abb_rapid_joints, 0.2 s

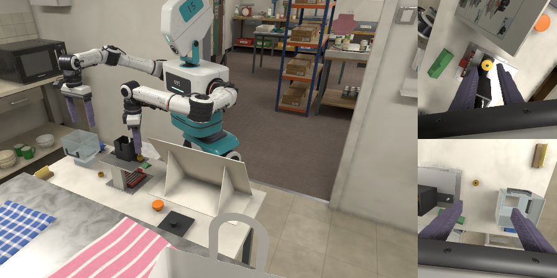R joints 114 16 -105 57 -66 96 -163, 570 -130 277, 0 0 -100, 39 -92 0, 95. L joints 100 31 -89 102 -80 94 -141, 438 107 197, 0 0 -100, 53 85 0, 36. Torso joints 317. Base. Camera 889 1083 810, -57 -66 -48, -76 66 0
T_ROB_R: MoveAbsJ [113.7,15.7,-105.2,57.3,-66.2,95.5,-163.0], vmax, fine, tool0;
T_ROB_R: g_MoveTo 95.2;
T_ROB_L: MoveAbsJ [100.4,31.1,-89.5,101.6,-80.1,93.7,-141.1], vmax, fine, tool0;
T_ROB_L: g_MoveTo 36.4;
Set_torso [317.2];
Set_base [0.0,0.0,0.0];

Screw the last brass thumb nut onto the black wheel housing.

T_ROB_R: MoveAbsJ [113.8,15.7,-105.1,57.2,-66.2,95.6,-163.1], vmax, fine, tool0;
T_ROB_L: MoveAbsJ [102.8,30.7,-89.3,100.5,-77.7,95.0,-141.6], vmax, fine, tool0;
Set_base [-0.1,0.0,0.0];
